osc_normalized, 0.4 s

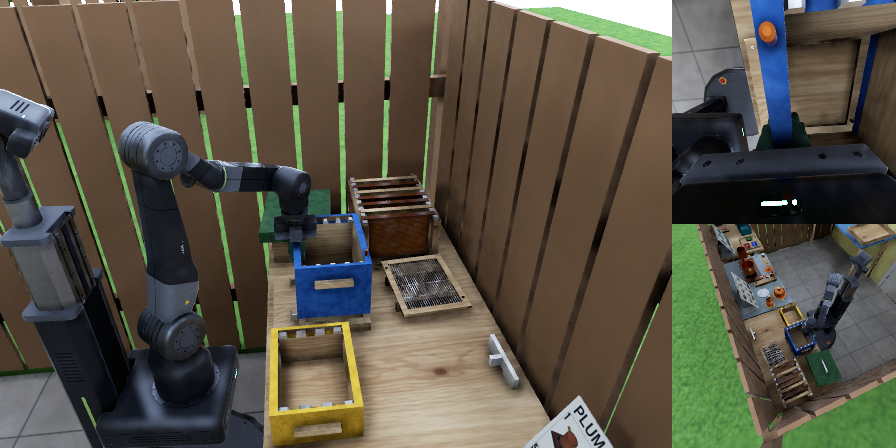R 346 245 178, -2 0 -100, 100 8 -2, 18. Base. Camera 447 -855 948, 1 85 -52, 100 -2 -3

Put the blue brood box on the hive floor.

[0.001, 0.003, -0.042, 0.000, 0.000, 0.000, 1.00, 0.000, 0.000, 0.000]
